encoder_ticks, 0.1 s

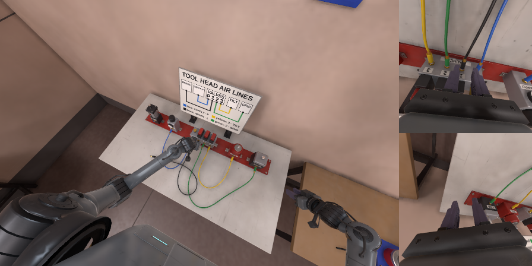R joints -7 41 9 91 -68 -31 38, 425 -428 164, 34 22 -91, -53 85 0, 32. L joints 0 17 -26 92 -7 -64 39, 474 179 97, 40 1 -91, -3 100 0, 29. Torso joints 688. Base. Camera 214 25 948, 37 17 -91, 42 -91 0
1966,2517,2151,3086,1277,1696,2478,32,2050,2242,1749,3097,1970,1323,2487,29,688,0,0,2048

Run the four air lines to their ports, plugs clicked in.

1967,2517,2150,3086,1277,1696,2478,32,2011,2273,1736,3174,2060,1264,2536,32,688,0,0,2048
